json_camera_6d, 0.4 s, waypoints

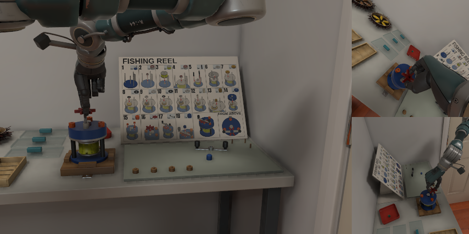R -229 -22 846, -2 97 25, -34 -24 91, 11, tips 15 29 124, 15 65 125, 6 45 62, -10 42 56, -22 42 51. Base. Camera 361, 1 -97 -26
{"arm": {"position": [-0.229, -0.022, 0.846], "rotation": [-0.939, 0.072, -0.336, -0.343, -0.242, 0.908], "gripper": 0.011, "thumb": [0.015, 0.029, 0.124], "index": [0.015, 0.065, 0.125], "middle": [0.006, 0.045, 0.062], "ring": [-0.010, 0.042, 0.056], "little": [-0.022, 0.042, 0.051]}, "base": [0.000, 0.000, 0.000]}

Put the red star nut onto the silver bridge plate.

{"arm": {"position": [-0.229, -0.020, 0.846], "rotation": [-0.939, 0.073, -0.336, -0.343, -0.242, 0.908], "gripper": 0.000, "thumb": [0.016, 0.040, 0.121], "index": [0.017, 0.055, 0.122], "middle": [0.007, 0.044, 0.063], "ring": [-0.011, 0.042, 0.056], "little": [-0.021, 0.041, 0.052]}, "base": [0.000, 0.000, 0.000]}
